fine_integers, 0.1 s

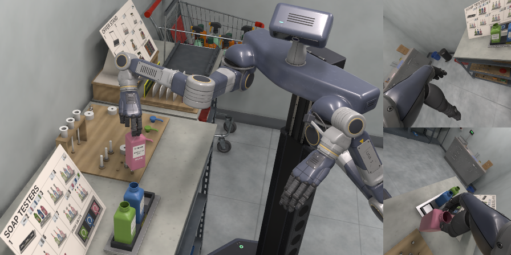R 482 -276 269, 0 0 -100, 43 90 0, 24, tips 15 26 124, 24 66 125, 6 65 125, -10 42 56, -22 42 51. L 349 351 380, 0 0 -100, -100 0 0, 96, tips 15 12 123, 21 -106 124, 4 -106 125, -13 -107 122, -28 -104 102. Base. Camera 1238 943 1286, -52 -63 -57, -80 60 6
48247,-27617,26945,-6850,-30660,-61,2435,1524,2645,12429,2371,6612,12523,627,6548,12481,-1026,4185,5590,-2187,4166,5063,34878,35096,38036,22192,-22186,-10,9600,1503,1199,12309,2110,-10565,12424,399,-10619,12530,-1255,-10691,12154,-2815,-10436,10223,0,0,0

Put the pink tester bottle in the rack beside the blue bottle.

49223,-23921,25909,-1831,-31346,-44,955,1711,4707,11760,2197,5526,12195,612,5673,12147,-1049,4207,5579,-2116,4082,5105,34860,35117,38056,22186,-22178,-8,9600,1503,1199,12309,2110,-10565,12424,399,-10618,12530,-1255,-10691,12154,-2815,-10436,10223,9,1,0
